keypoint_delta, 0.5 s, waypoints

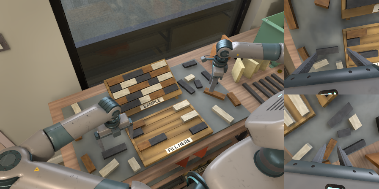R 375 885 799, 0 100 0, 21 0 98, 48. L -133 873 451, 0 100 0, 90 0 43, 128. Base. Camera 957, -2 77 64, 100 2 0

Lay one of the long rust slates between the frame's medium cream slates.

R494508504479500506520500490 L480517484501500499501500500 B500500500
